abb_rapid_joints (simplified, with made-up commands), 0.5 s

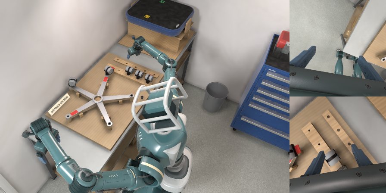R joints 91 81 -85 55 -97 70 10, 446 -733 193, 34 -24 -91, -58 -81 -1, 69. L joints 132 37 -118 75 -59 98 -148, 508 261 368, 0 0 -100, 0 -100 0, 110. Torso joints 322. Base. Camera -53 698 1476, 17 -63 -76, -95 -31 5
T_ROB_R: MoveAbsJ [90.8,81.4,-85.3,55.1,-96.7,70.4,9.8], v10, fine, tool0;
T_ROB_R: g_MoveTo 69.4;
T_ROB_L: MoveAbsJ [132.1,37.1,-118.2,75.0,-58.7,98.2,-148.1], v10, fine, tool0;
T_ROB_L: g_MoveTo 110.0;
Set_torso [321.9];
Set_base [0.0,0.0,0.0];

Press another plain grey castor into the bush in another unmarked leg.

T_ROB_R: MoveAbsJ [90.9,78.2,-83.6,48.5,-90.8,76.1,-9.6], v60, fine, tool0;
Set_base [0.2,0.1,0.0];
